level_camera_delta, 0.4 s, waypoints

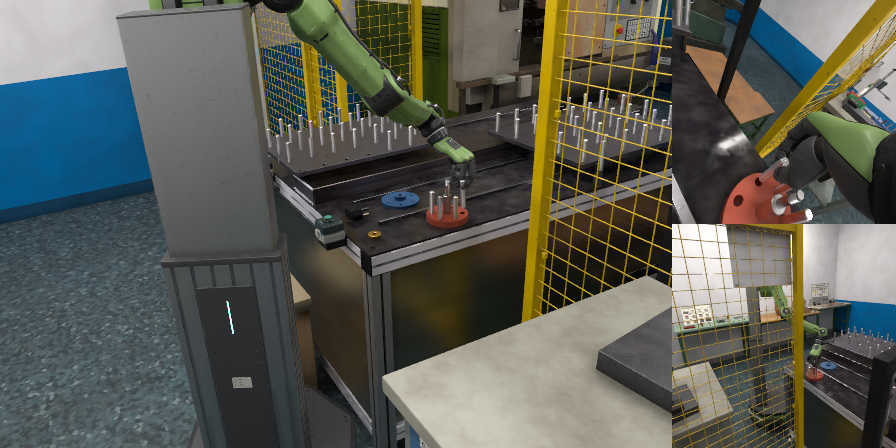R 314 637 1555, 5 100 -5, 75 -7 -66, 7, tips 15 35 124, 23 59 125, 6 55 125, -10 41 61. Base. Camera 747, -3 43 90, 100 7 0

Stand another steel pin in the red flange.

R501506499501500501493t500503499i500498499m500499499r500500500 B500500500
